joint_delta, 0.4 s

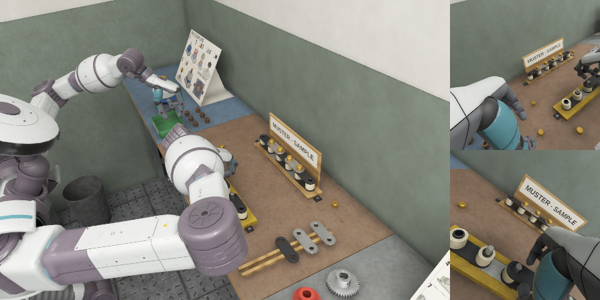R joints 140 34 -100 122 -120 83 -89, 688 2 898, 1 -3 -100, 100 0 1, 23, tips 24 28 134, 25 88 135, 8 54 91. L joints 122 82 -65 121 95 -69 32, 634 330 1024, -6 -25 -97, -97 25 0, 20, tips 21 -30 153, 22 -86 155, 8 -55 92. Torso joints 276. Base. Camera 391 -887 1693, 28 76 -58, 91 -41 -10

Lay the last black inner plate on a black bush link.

R528531508504531495468501t499500500i500500500m500501501 L502499501501500498502499t500500500i500501500m500500500 T499 B500500500
